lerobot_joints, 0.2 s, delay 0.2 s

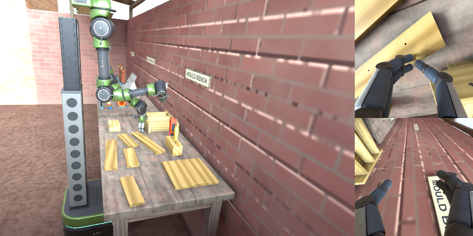R joints 16 -5 111 49 -92 -71, 511 -115 400, 44 90 1, 0 -1 100, 94, tips 0 -56 146, 12 55 147, -12 55 147. L joints -47 6 66 -36 -90 -60, 372 2 49, 0 0 -100, 39 92 0, 2, tips 0 10 146, 12 -9 147, -12 -8 146. Torso joints 807. Base. Camera 13 -1671 745, 35 88 -31, 94 -34 8
{"right_j1.pos": 15.9, "right_j2.pos": -5.1, "right_j3.pos": 111.1, "right_j4.pos": 49.4, "right_j5.pos": -92.4, "right_j6.pos": -71.2, "right_grip.pos": 75, "right_thumb_x.pos": 0.0, "right_thumb_y.pos": -56.1, "right_thumb_z.pos": 145.7, "right_index_x.pos": 11.5, "right_index_y.pos": 55.0, "right_index_z.pos": 147.0, "right_middle_x.pos": -11.5, "right_middle_y.pos": 55.0, "right_middle_z.pos": 146.7, "left_j1.pos": -47.1, "left_j2.pos": 5.6, "left_j3.pos": 65.5, "left_j4.pos": -35.9, "left_j5.pos": -89.9, "left_j6.pos": -59.6, "left_grip.pos": 2, "left_thumb_x.pos": 0.0, "left_thumb_y.pos": 10.4, "left_thumb_z.pos": 145.7, "left_index_x.pos": 11.5, "left_index_y.pos": -9.0, "left_index_z.pos": 146.6, "left_middle_x.pos": -11.5, "left_middle_y.pos": -8.4, "left_middle_z.pos": 146.4, "t1.pos": 806.5, "forward.pos": 0.0, "left.pos": 0.0, "turn_left.pos": 0.0}

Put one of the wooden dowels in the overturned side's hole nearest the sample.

{"right_j1.pos": 15.9, "right_j2.pos": -5.1, "right_j3.pos": 111.1, "right_j4.pos": 49.4, "right_j5.pos": -92.4, "right_j6.pos": -71.2, "right_grip.pos": 75, "right_thumb_x.pos": 0.0, "right_thumb_y.pos": -57.1, "right_thumb_z.pos": 145.9, "right_index_x.pos": 11.5, "right_index_y.pos": 55.3, "right_index_z.pos": 146.9, "right_middle_x.pos": -11.5, "right_middle_y.pos": 55.4, "right_middle_z.pos": 146.7, "left_j1.pos": -47.1, "left_j2.pos": 6.0, "left_j3.pos": 64.2, "left_j4.pos": -36.0, "left_j5.pos": -89.1, "left_j6.pos": -59.1, "left_grip.pos": 0, "left_thumb_x.pos": 0.0, "left_thumb_y.pos": 9.3, "left_thumb_z.pos": 145.4, "left_index_x.pos": 11.5, "left_index_y.pos": -7.3, "left_index_z.pos": 145.9, "left_middle_x.pos": -11.5, "left_middle_y.pos": -8.7, "left_middle_z.pos": 146.3, "t1.pos": 806.5, "forward.pos": 0.0, "left.pos": 0.0, "turn_left.pos": 0.0}
